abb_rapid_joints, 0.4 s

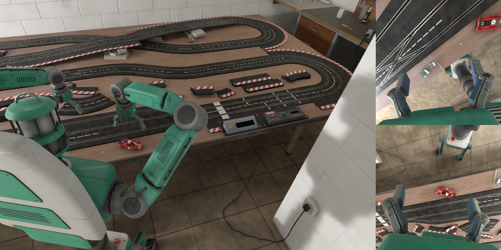R joints 143 32 69 111 134 85 -111, 373 -152 306, -1 0 -100, 0 100 0, 116. L joints 152 23 36 101 -36 -71 40, 472 218 268, 0 0 -100, 0 -100 0, 116. Torso joints 219. Base. Camera -402 -532 1080, 73 10 -68, 15 -99 2
T_ROB_R: MoveAbsJ [142.8,31.8,68.8,111.5,134.1,85.0,-111.0], vmax, fine, tool0;
T_ROB_R: g_MoveTo 116.0;
T_ROB_L: MoveAbsJ [152.0,23.2,36.0,100.7,-36.1,-71.0,39.6], vmax, fine, tool0;
T_ROB_L: g_MoveTo 116.0;
Set_torso [219.0];
Set_base [0.0,0.0,0.0];

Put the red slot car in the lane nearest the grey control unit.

T_ROB_R: MoveAbsJ [142.8,31.8,68.7,111.4,134.0,85.0,-111.1], vmax, fine, tool0;
T_ROB_L: MoveAbsJ [151.9,23.1,36.0,100.5,-36.1,-71.0,39.6], vmax, fine, tool0;
Set_base [8.6,-4.0,0.5];
